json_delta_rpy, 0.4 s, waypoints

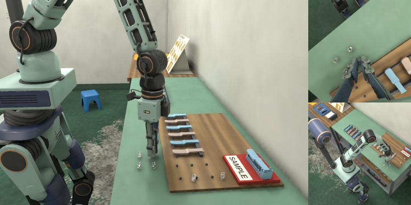R 420 -194 31, 0 0 -100, 37 93 0, 11. Base. Camera 394 -793 435, 5 93 -38, 100 -5 0

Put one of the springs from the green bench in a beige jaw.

{"arm": {"position": {"x": 0.0, "y": 1.0, "z": 15.5}, "grip": 0.05}, "base": {"forward": -0.1, "left": 0.0, "turn_left": 0.0}}
